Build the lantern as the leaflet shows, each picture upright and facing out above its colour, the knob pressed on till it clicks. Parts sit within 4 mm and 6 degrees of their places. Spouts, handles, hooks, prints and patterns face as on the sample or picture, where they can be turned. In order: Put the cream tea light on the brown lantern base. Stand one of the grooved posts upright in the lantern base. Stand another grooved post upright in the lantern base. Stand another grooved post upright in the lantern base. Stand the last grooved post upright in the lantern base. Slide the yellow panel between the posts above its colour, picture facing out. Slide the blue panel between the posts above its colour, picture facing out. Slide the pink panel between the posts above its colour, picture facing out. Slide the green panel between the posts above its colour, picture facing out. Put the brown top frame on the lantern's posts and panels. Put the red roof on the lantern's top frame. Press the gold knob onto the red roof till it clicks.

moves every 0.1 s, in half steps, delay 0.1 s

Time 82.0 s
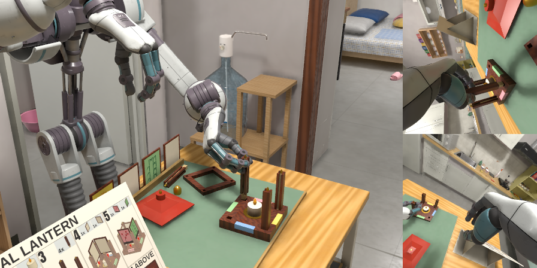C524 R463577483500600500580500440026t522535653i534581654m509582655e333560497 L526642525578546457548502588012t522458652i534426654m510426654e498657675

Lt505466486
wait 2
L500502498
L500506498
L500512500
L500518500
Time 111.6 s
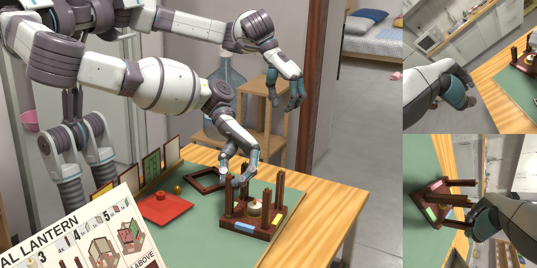C524 R515645503465560428590499456011t521542653i533574654m509574655e413568510 L560622582500600500420500560027t521465654i533418654m509418654e534601709

R500526500
R500522498
R500516498
Re502498500
hold
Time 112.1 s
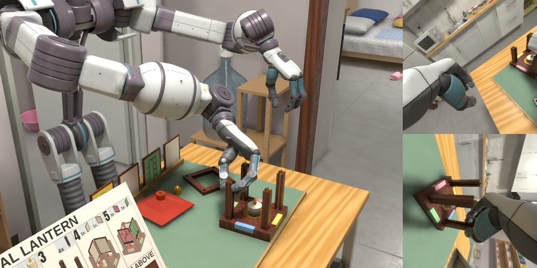C524 R515648503465560428590499456011t520542653i533574654m509574655e414570511 L559621582500600500420500560027t521465654i533418654m509418654e534601709

hold
hold
R498506498
R498502500t504527490i498488496m499486494
R500502500t501509497i500496498m500495498
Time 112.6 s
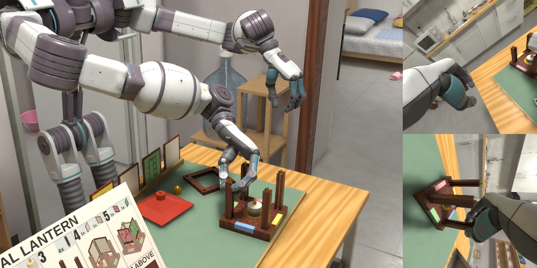C524 R515648503465560428590499456011t520542653i533574654m509574655e414569511 L559622582500600500420500560027t521465654i533418654m509418654e535601709

R500502498t499500500i500501500m500501500
Rt500499500
Ri500501500m500501500
Rt500500499
Rt500498500i500503500m500503500
Rt500494500i500507500m500507499 L500502500
